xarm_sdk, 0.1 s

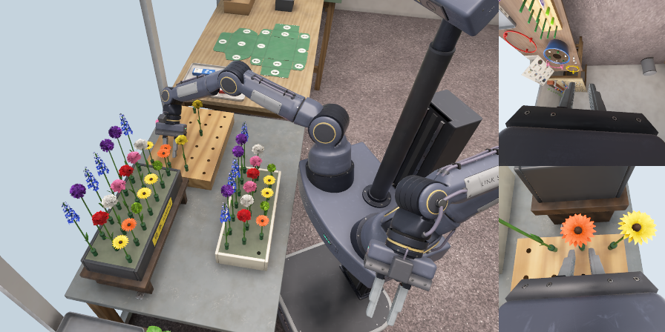R 530 -531 851, 31 52 -80, 86 -51 0, 25. L 301 369 1234, 51 51 -69, -71 71 0, 26. Base. Camera 618 503 1914, -25 -61 -75, -93 37 1
right.set_servo_cartesian([530.2, -531.1, 851.3, -179.9, -37.0, 59.3])
right.set_gripper_position(197)
left.set_servo_cartesian([301.4, 369.0, 1234.2, 179.7, 46.2, -135.3])
left.set_gripper_position(201)
base.move(0.0, 0.0, 0.0)

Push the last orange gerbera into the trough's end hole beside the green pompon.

right.set_servo_cartesian([540.1, -515.1, 825.5, -179.8, -37.0, 59.2])
right.set_gripper_position(120)
left.set_servo_cartesian([301.5, 369.1, 1234.3, 179.7, 46.2, -135.4])
base.move(0.0, 0.2, 0.0)
